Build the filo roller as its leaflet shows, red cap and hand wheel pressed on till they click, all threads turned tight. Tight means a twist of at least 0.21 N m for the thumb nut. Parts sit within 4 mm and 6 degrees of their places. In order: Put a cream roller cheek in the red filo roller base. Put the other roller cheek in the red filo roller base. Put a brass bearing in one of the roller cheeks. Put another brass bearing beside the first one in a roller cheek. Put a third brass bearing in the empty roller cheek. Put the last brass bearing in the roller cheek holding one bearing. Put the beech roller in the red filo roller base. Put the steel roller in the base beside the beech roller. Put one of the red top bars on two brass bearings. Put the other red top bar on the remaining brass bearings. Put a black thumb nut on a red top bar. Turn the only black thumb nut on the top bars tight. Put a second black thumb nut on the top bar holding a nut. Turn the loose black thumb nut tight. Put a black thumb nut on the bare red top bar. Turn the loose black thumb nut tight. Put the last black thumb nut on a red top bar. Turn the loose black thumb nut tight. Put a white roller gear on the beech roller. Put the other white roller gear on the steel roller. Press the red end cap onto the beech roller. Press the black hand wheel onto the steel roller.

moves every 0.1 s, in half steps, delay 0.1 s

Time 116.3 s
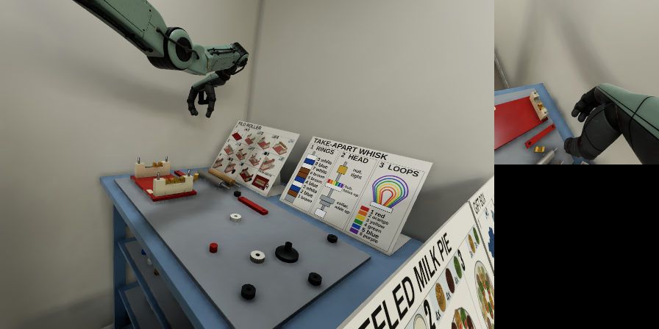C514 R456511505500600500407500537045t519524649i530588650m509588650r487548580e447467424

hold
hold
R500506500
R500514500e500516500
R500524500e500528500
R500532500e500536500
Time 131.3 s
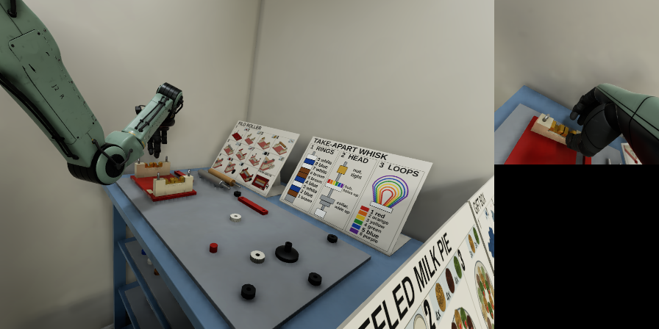C514 R418554490501600502452498588028t520532648i531579650m508580650r487548579e417542393

R601494536493560503500
R602520537493560503500
R605532535494560501500
R604532537494562499500
R604534537494562499500
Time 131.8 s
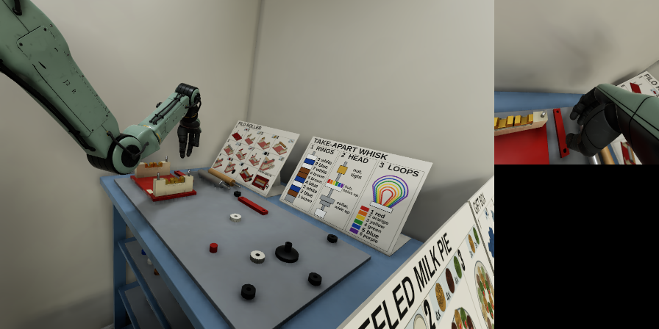C514 R446556500497600495507505600028t520532648i531579650m508580650r487548579e424537399

R602534537494560499500
R601534534494560499500
R597532534494556499500
R586528529496550499500
R574524525496544499500
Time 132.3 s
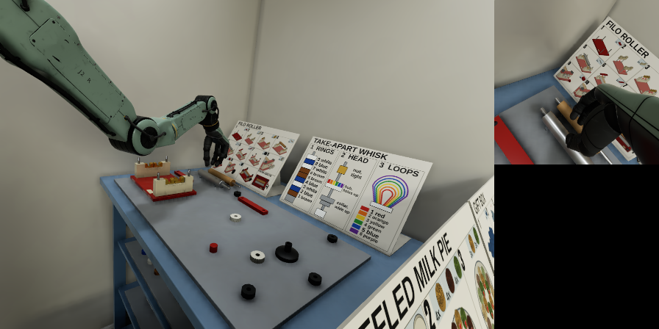C514 R473565509491599491558513581028t520532648i531579650m508580650r487548579e432525409

R555518518498534498500
R536512512499522496500
R517508506500510498500
hold
R500502500500500498500
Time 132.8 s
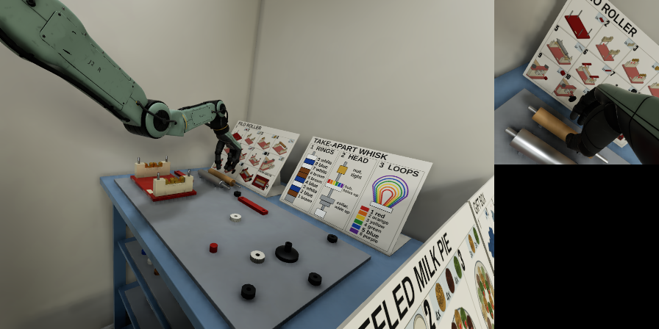C514 R484568513489599491574514565028t520532648i531579650m508580650r487548579e437515416

hold
hold
R498512500t500498500i499503500m501503500
R497524497t500495500i499506500m501506500
R495534497m500505500
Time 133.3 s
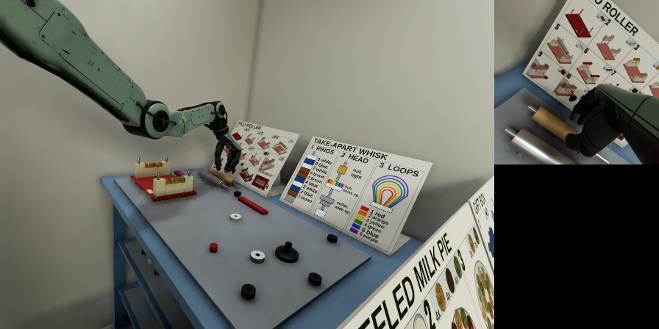C514 R484570513490599491575514565031t520531648i531581650m508581650r487548579e436515416

R495538497i500503500
R495536497
R497528497
hold
R500504498
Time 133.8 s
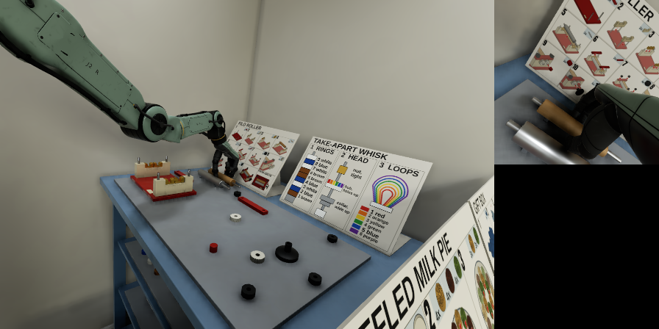C514 R483579512490599491575514565038t520527648i530585650m508585650r487548579e435517415

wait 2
Rt500501501i500498500m500498500
Rt500504501i500495500m500495500
hold
Rt500506500i500495500m500495500
Rt500506500i500498500m500495500
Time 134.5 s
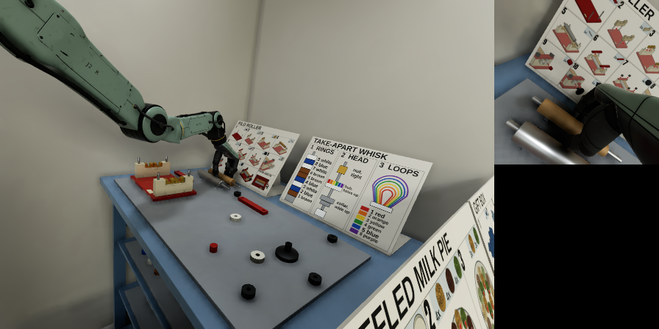C514 R483579512490599491575514565032t520530649i530581650m508581650r487548579e435517415

Rt500501500i500499500m500499500
Rt500512497i499494499m500495498r500500499
Rt502523492i499488496m500489495r500500496
Rt503532488i498484494m499485493
Rt503530489i498484495r500500496
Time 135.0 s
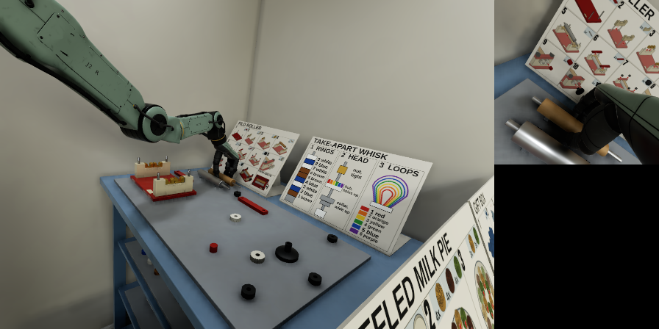C514 R483579512490599491575514565026t520534649i531579650m508579650r487549577e435517415

Rt503531489i498483495m499484494r500500497
Rr500500497
Rr500501497
R500496500
R500488502r500501497
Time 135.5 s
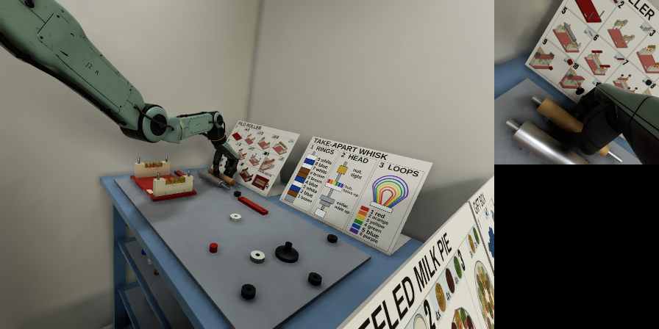C514 R483579512490599491575514565025t520534649i531579650m508579650r487549572e435517415

R502476502
R503462503r500501497
R505454503
R505462503
R503472503r500501499
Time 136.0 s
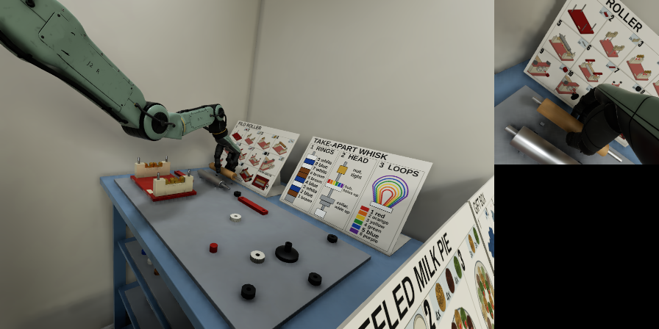C514 R484571513490599491575513565025t520534649i531579650m508579650r487551568e436516416

hold
R500494500
hold
hold
R500494500e500492500
R500486500e500484500
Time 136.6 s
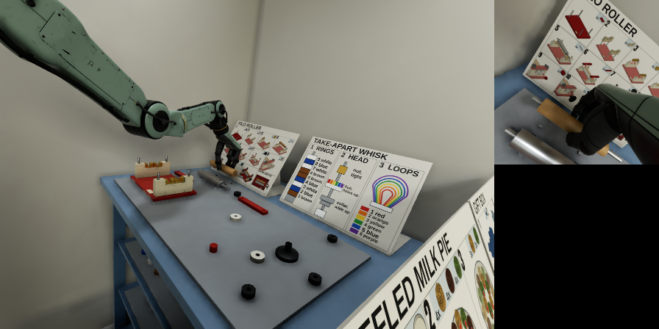C514 R484568513490599491575514565025t520534649i531579650m508579650r487551567e436514416

R500474500e500474500
R500462498e500464500
R500450498e500456500
R500442500e500454502
R498448500e500458502
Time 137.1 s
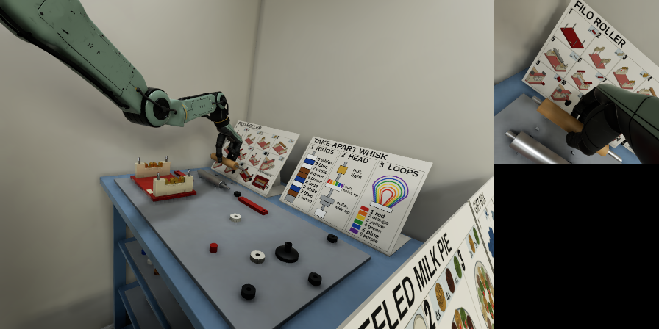C514 R484559513490599491575514565025t520534649i531579650m508579650r487551567e436507416

R500456500e500458502
R500460500e500458500
R500458500e500458500
R500458500e500458500
R500458500e500458500
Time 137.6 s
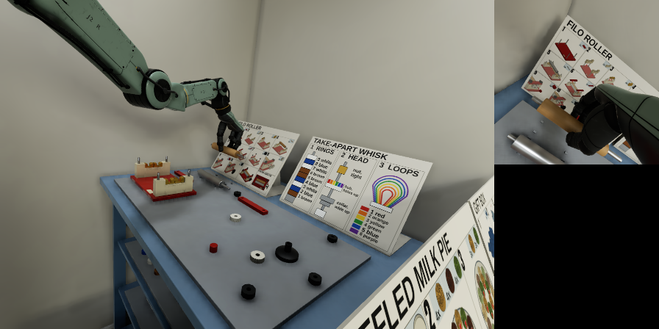C514 R484547513490599491575514565025t520534649i531579650m508579650r487551567e436495416

R500458500e500458500
R500458498e500458500
R500456498e500458500
R500456500e500458500
R498462500e500460500
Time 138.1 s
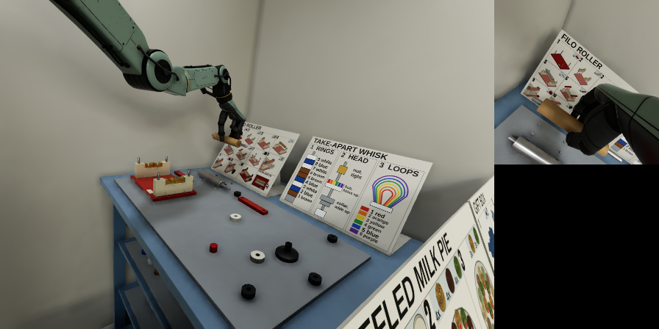C514 R484535513490599491575514565025t520534649i531579650m508579650r487551567e436484416

R498474500e500464500
hold
hold
hold
hold
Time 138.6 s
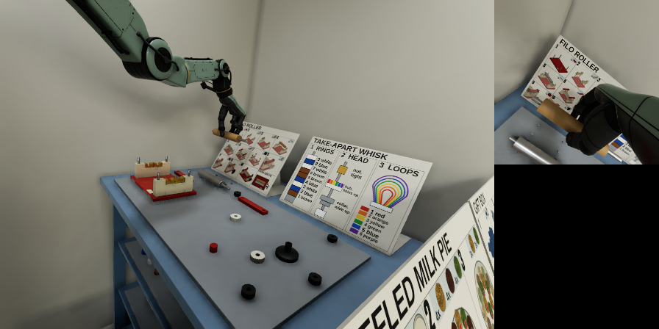C514 R484531513490599491575514565025t520534649i531579650m508579650r487551567e436477416

hold
R486502489497502503500
R471510475494502507500
R449522460492500510500
R432528446487500513500
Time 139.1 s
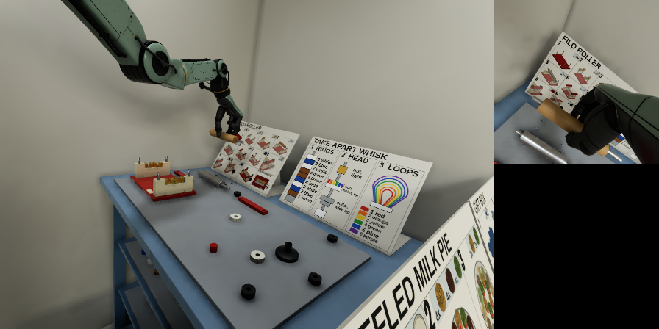C514 R479533509486598489575518564025t520534649i531579650m508579650r487551567e435479415

R420534437484500517500
R414538434484500519500
R413540432483500521500
R413540432481500520500
R413542432481500520500
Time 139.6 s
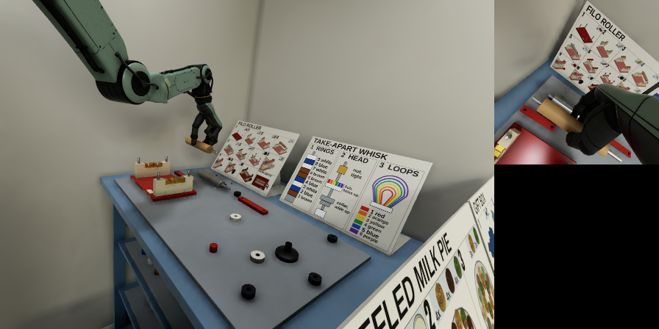C514 R456543491471592476570538560025t520534649i531579650m508579650r487551567e427493405

R414544434483500521500
R425550441484500519500
R439554452486500515500
R463550471492500510500
R485540486
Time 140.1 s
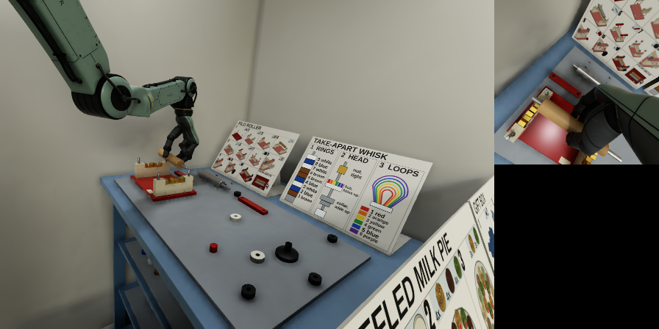C514 R435556475457583464563556554025t520534649i531579650m508579650r487551567e420502395

R497520497
R500506498
Rt504531489
hold
R500500500
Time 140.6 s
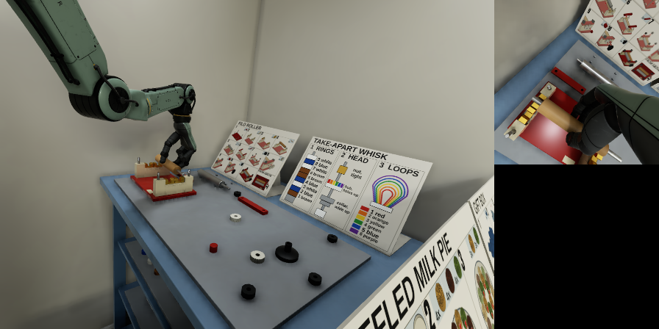C514 R434561474456582463562557553025t520534649i531579650m508579650r487551567e419504394

R500510498498500500500
R503520497
R502524498
R500524498
R500520500
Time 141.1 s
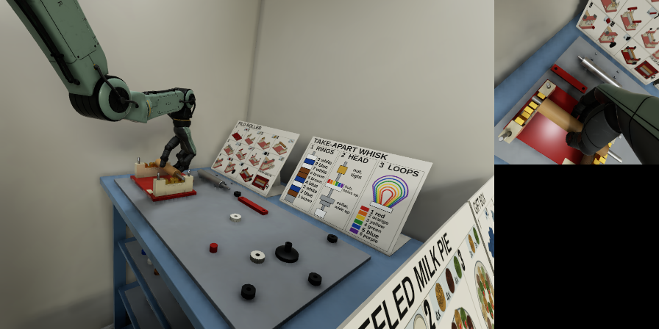C514 R435565474456582462562558553025t520534649i531579650m508579650r487551567e419503394

R500516500
R500510500
hold
hold
Rt503524493i498487497m500488496
Rt501508498i499496499m500496499
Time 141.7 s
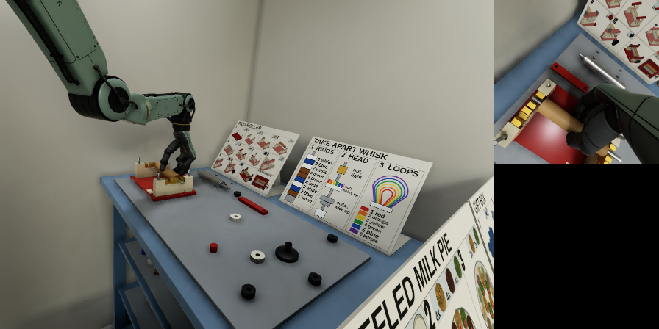C514 R435568474456582463562558553028t520533649i531580650m508580650r487551567e419504394

Rt500499500i500501500m499500500
Rm499501500
Ri500501500
Rt500500499m500501500
Rt500498500i500503500m500503500
Rt500493500i500507500m501507500r500499503
Rt500493500m501506499r500497507
Rt500495500i500503500m500503500r500497508
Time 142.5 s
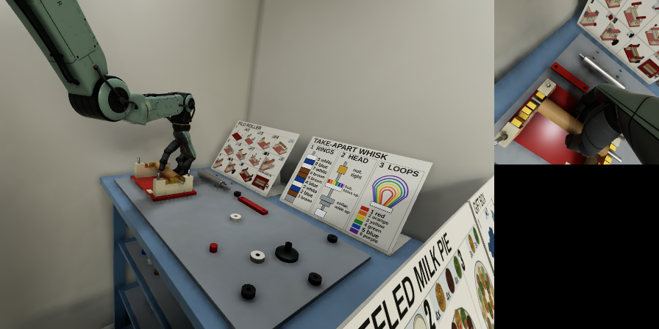C514 R435568474456582462562558553035t520530649i531584650m508584650r487551568e419504394

Rt500499500r500498507
Rr500500505
Rr500500504
hold
R500498500
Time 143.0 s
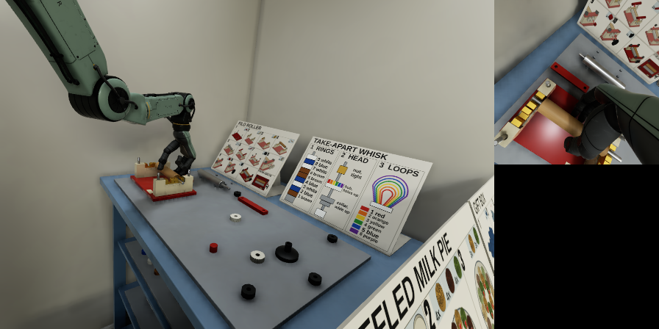C514 R435568474456582462562558553042t520525649i531587650m508587650r487548578e419504394

R507486506
R517474514502500498500
R533474528508500492500
R549482537514500483500
R565494549522500474500
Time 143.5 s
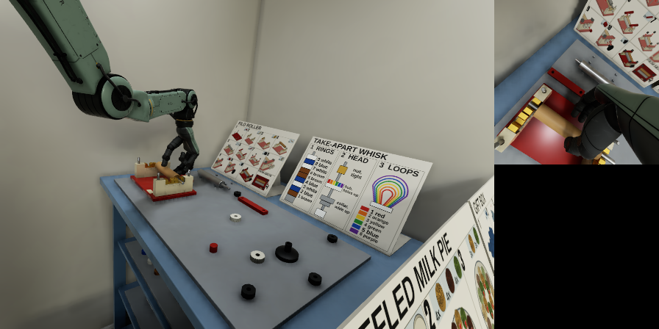C514 R439564477459584465564554554042t520525649i531587650m508587650r487548580e420502395

R574506555530500466500
R577512558533500462500
R577514558533498462500
R572514555530498464500
R562514546528500467500
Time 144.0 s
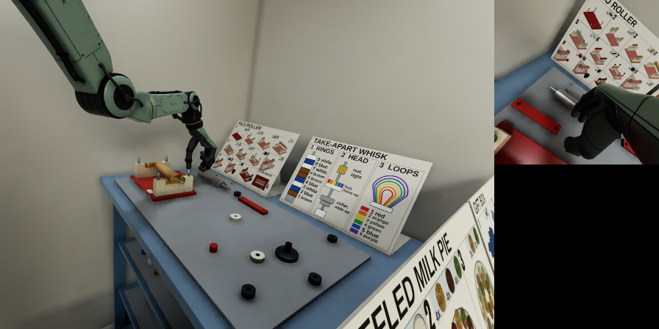C514 R460566493486598488574518564042t520525649i531587650m508587650r487548580e421502396

R544510534522500476500
R528506521516500485500
R514504509510500492500
hold
hold
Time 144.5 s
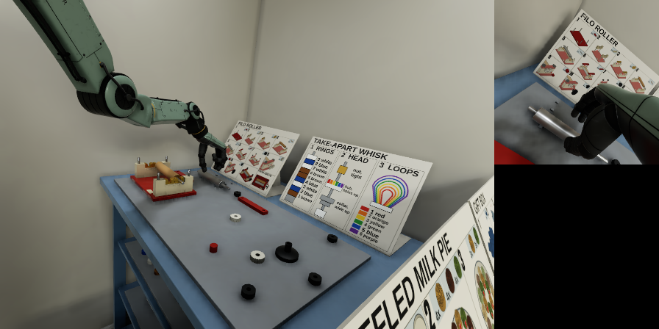C514 R472568502505600504575494566042t520525649i531587650m508587650r487548580e422502396

R500500500
R500502500t500499500i500502500m500502500
R500512500t500498500
R502524500
R502532500
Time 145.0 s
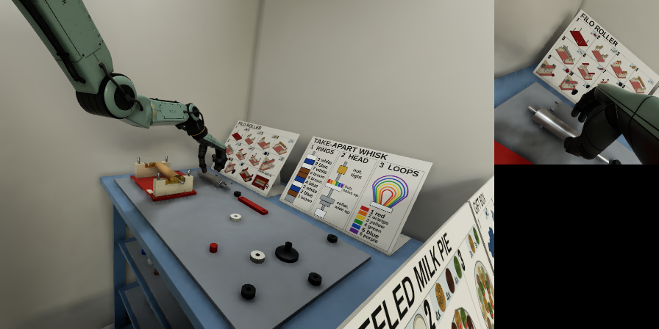C514 R472569502505600505575493566044t520525649i531588650m508588650r487548580e422502396

R502538500
R502534502
R502524502
R502512500
hold
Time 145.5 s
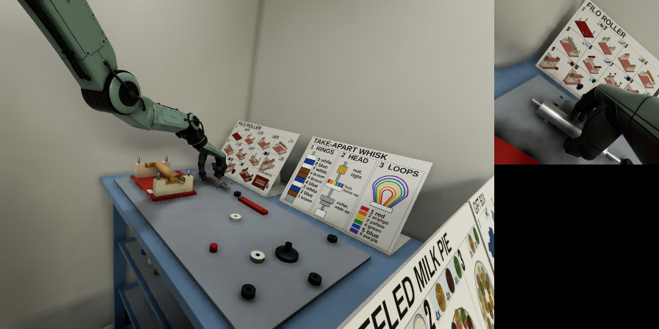C514 R472578503505600505575493566046t520524649i531589650m508589650r487548580e423499399

hold
Rt500502500i500498500m500497500
Rt500505500i500494500m500494500
Rt500505500
Rt500505500i500494500m500494500
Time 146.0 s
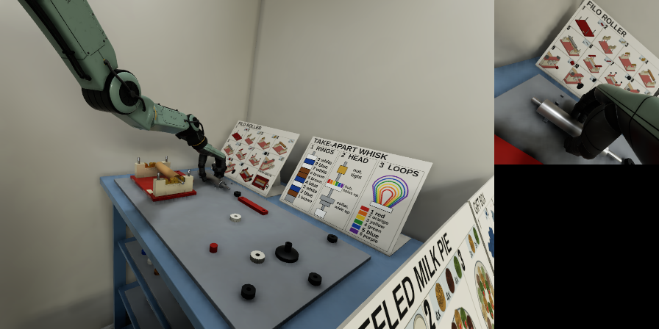C514 R472579503505600505575493565039t520527649i531585650m508585650r487548580e423499399

Rt500504500i500494500m500494500
Rt500504500i500494500m500494500
Rt500504500i500494500m500499500
Rt499500500i500498499m500498499
Rt501514496i499492497m500492496r500501498
R498502498t502528491i498485495m500485494r500500496
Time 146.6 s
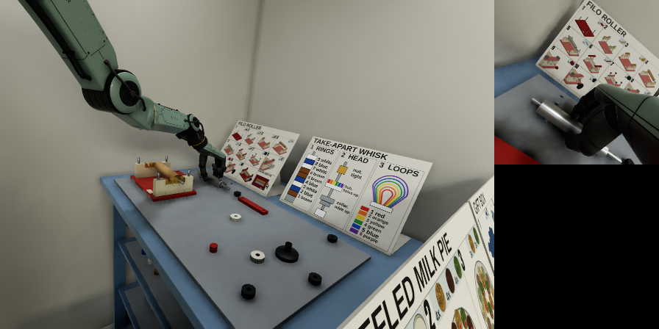C514 R473579503505600505575493565029t520531649i531579651m508580651r487548580e423499399

Rt504537485i497480493m499480491
Rt504536486m499481492r500500496
Ri497479493m499480492r500500497
Rr500500497
Rr500501497
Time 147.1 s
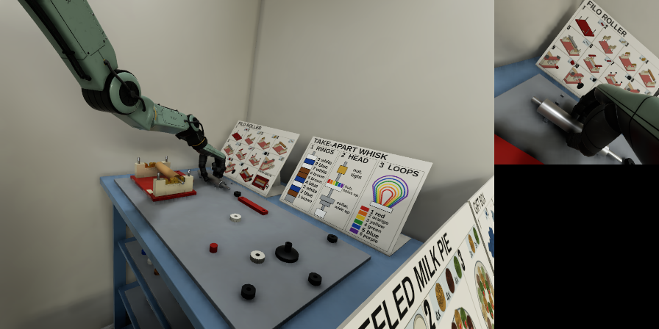C514 R472579503505600505575493566025t520534648i531578650m508578650r487549574e423499398

R498496500
R498482500r500501497
R497466497500500498500
R487446493503500495500i497480493r500501497
R477432485508500492500
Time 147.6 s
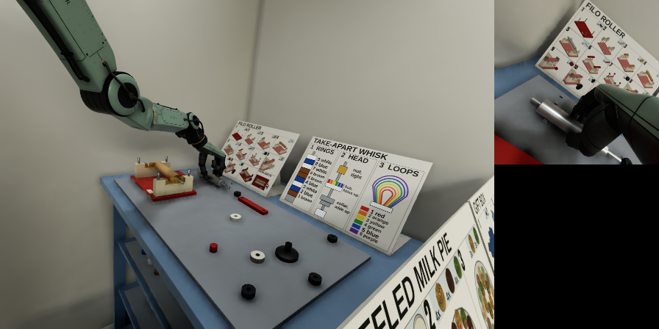C514 R472576502505600505575493565025t520533648i531578650m509578650r487550570e422501397

R463440471514500485500
R449454460517500479500t504536486r500501499
R440464454520500474500
R433460449525500471500
R425458442528500467500
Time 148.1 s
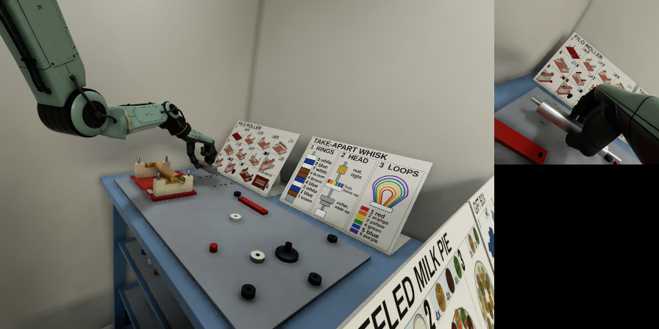C514 R462562494521596518573472563025t520533648i531578650m509578650r487551567e412513378

R423460440528500467500
R427466443528500467500
R430476448527500469500
R433494451525500471500
R437506453524500473500
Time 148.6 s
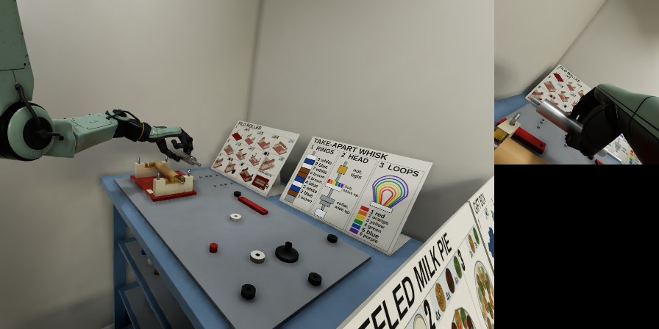C514 R443552479548578541559437551025t520533648i531578650m509578650r487551567e403520352

R438518454524500473500
R438532454522498472500
R445542461520498476500
R468540479513498487500
R489530495505500495500
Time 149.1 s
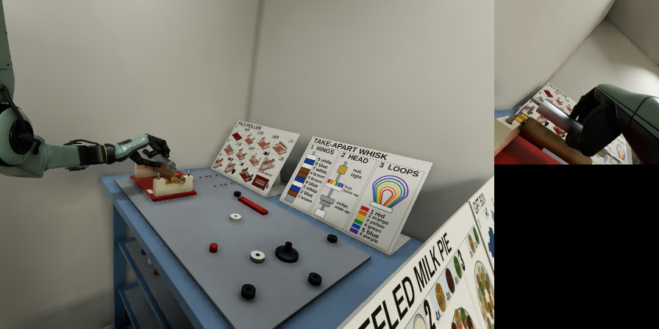C514 R427557467565553555540415534025t520533648i531577650m509577650r487551567e401521345

R498516500
hold
hold
hold
hold
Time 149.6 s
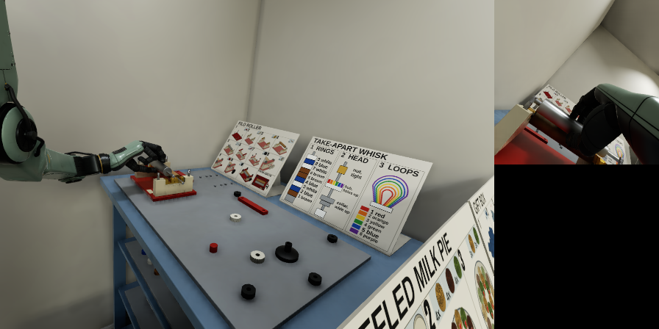C514 R426561467566550556538413532025t520533648i531577650m509577650r487551567e401520347

R500510500
R500522498498498500500
R500524498
R500520498
R498516498
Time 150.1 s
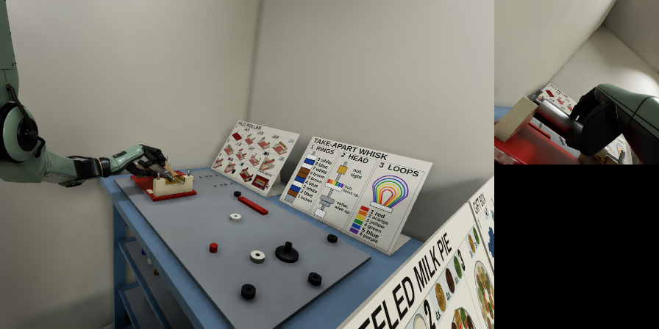C514 R426565467565550557538414534025t520533648i531577650m509577650r487551567e400520348

R498514498
R500508500
hold
hold
Rt503529490i498486495m499486494
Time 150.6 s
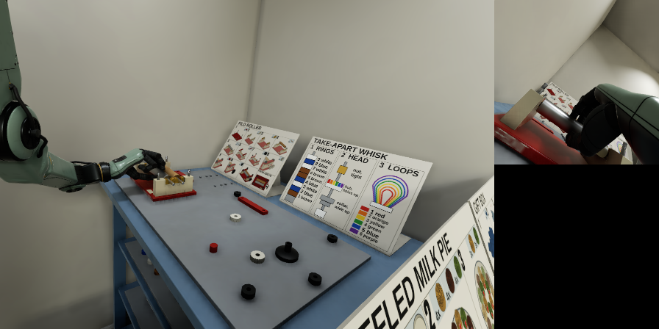C514 R426568466565550556538414534025t520533648i531577650m509577650r487551567e400520351

Rt501510498i499495499m499495499
Rt500499500i500501500m500501500
hold
R500502500i500501500
R500502500t500500499i500501500m500501500
Rt500498500i500503500m500503500
Rt500495500i500507500m500507500r500499503
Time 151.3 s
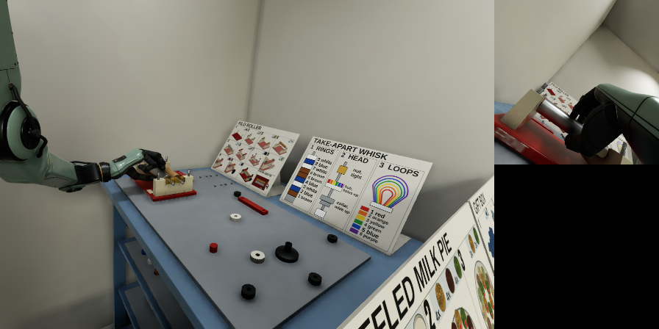C514 R426568466565550556538414534031t520530648i531580650m509580650r487551567e400520351

Rt499496500m500506499r500497507
Rt499498500i499503500r500498509
Rm499500500r500498507
Rt500501500r500500505
Rr500500503
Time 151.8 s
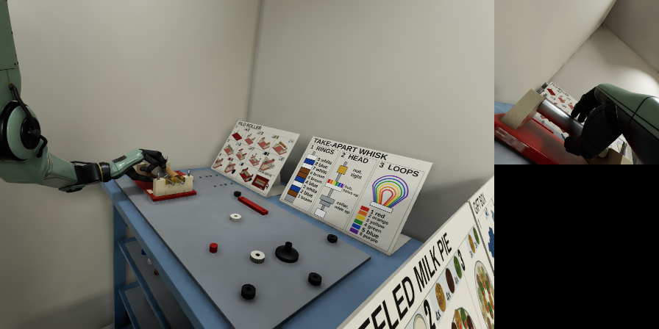C514 R426568466565550556538414534040t520526648i531586650m508586650r487548577e400520351

Rr500500502
R498498498
R488490489
R480480479
R496464479497500503500
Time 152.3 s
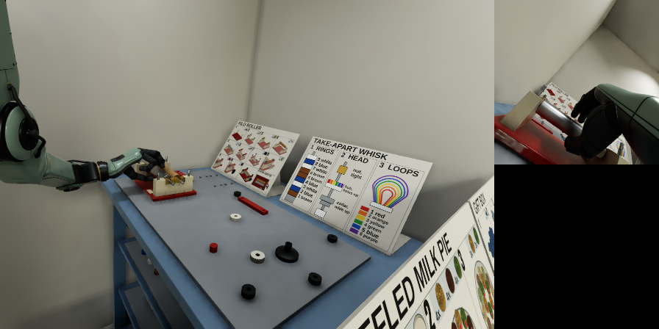C514 R424567465565551556538414534039t520527648i530586650m508585650r487548579e400520349

R520450484494502507500
R536444487492502510500
R556446488489500514500
R572446489486500515500
R580456491484500517500
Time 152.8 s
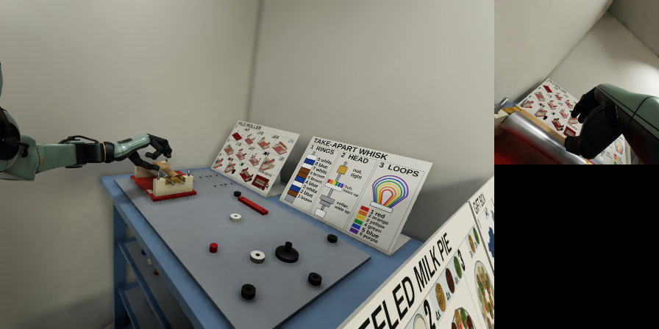C514 R433554461560562551546421541039t520527648i530586650m508585650r487548579e404521336

R586474490484500519500
R590488489484500519500
R590498491484500519500
R586508490484502519500
R586512490484502519500
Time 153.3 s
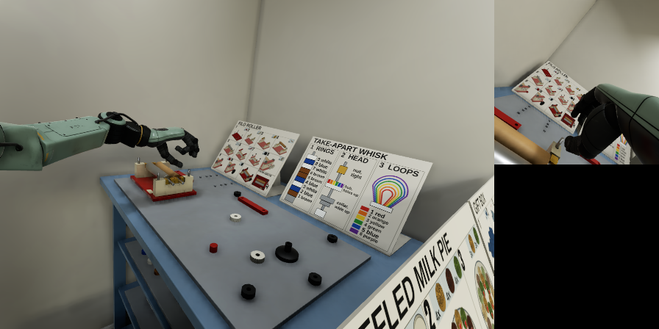C514 R456550458546579540559439553039t520527648i530586650m508585650r487548579e402520330

R586518492484500519500
R588524493484500519500
R592528492484502519500
R599532489481502520500
R607534489478502524500
